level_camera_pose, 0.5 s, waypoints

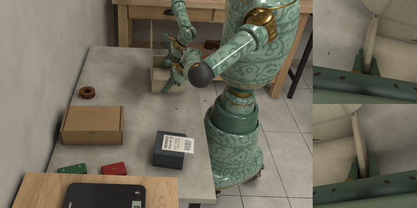R 80 888 1439, -53 85 -3, -5 0 100, 16. L 81 887 1215, -55 84 -3, -4 1 100, 9. Base. Camera 911, 3 63 78, 100 -5 0
R520722610447585497495500600016 L520722554445584497496501600009 B500500500

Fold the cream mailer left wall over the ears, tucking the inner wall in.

R521715610445584498495500600030 L520715554444583495495503600030
